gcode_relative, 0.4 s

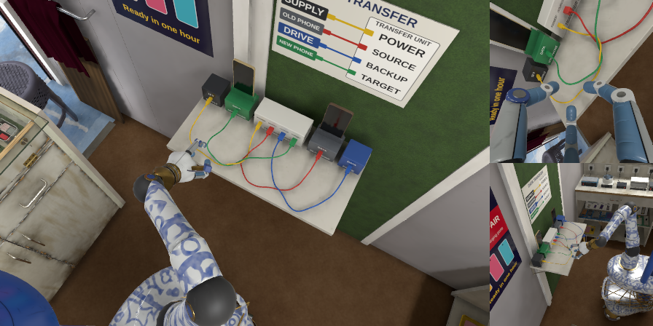R 489 184 87, 78 -3 -63, -63 1 -78, 44, tips 0 -30 147, 26 15 146, -26 15 146. Base. Camera 127 -157 1089, 37 19 -91, 48 -88 1

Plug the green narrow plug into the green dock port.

G91 G1 X-5.0 Y-0.1 Z0.1 A0.0 B0.0 C0.0 S44.6
